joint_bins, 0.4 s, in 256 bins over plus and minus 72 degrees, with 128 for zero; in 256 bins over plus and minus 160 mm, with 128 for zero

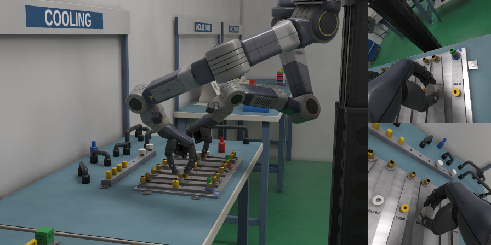R joints 75 -21 -109 94 -51 -80 58, 396 -6 53, 0 1 -100, 89 -45 0, 18, tips 13 29 124, 23 62 125, 6 63 125, -10 43 56, -22 41 51. L joints 29 71 -104 54 107 -94 -140, 445 199 55, 1 0 -100, 96 27 1, 18, tips 17 -30 124, 24 -62 125, 6 -64 125, -10 -43 56, -22 -42 51. Torso joints 670. Base. Camera 379 1584 440, 4 -98 -18, -100 -4 0

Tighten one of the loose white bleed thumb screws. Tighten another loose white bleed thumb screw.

136 117 126 118 113 121 146 9 128 128 128 128 128 128 128 128 128 128 128 128 128 128 128 122 130 124 127 123 123 113 7 128 128 128 128 128 128 128 128 128 128 128 128 128 128 128 128 128 128 128
